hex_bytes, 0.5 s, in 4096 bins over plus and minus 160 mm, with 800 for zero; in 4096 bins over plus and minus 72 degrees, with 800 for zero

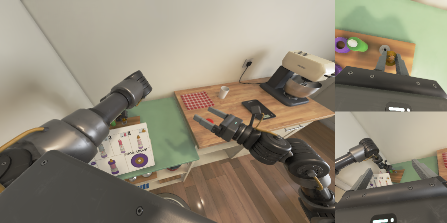R 145 327 287, -71 7 70, 68 33 66, 110. L -340 665 542, -6 88 48, 98 -2 17, 25. Camera 1615, 0 74 67, 100 0 0

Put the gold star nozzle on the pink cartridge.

8008008008008008000007CF3954439B77FB545D5B
